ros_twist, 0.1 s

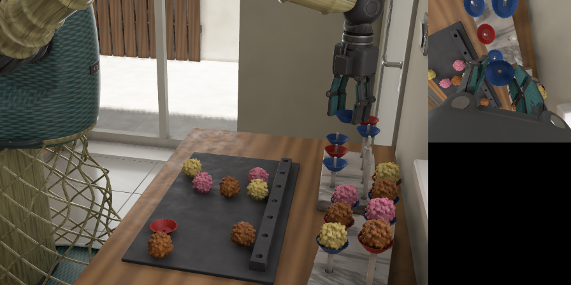R 913 -258 229, -1 1 -100, 78 -63 -1, 53. Base. Camera 841 -1386 627, -18 90 -40, 98 20 0

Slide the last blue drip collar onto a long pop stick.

twist: {linear: {x: 0.149, y: 0.142, z: -0.017}, angular: {x: -0.03, y: -0.01, z: 0.04}}
gripper: {position: 0.050}
cmd_vel: {linear: {x: 0.000, y: 0.000}, angular: {z: 0.00}}
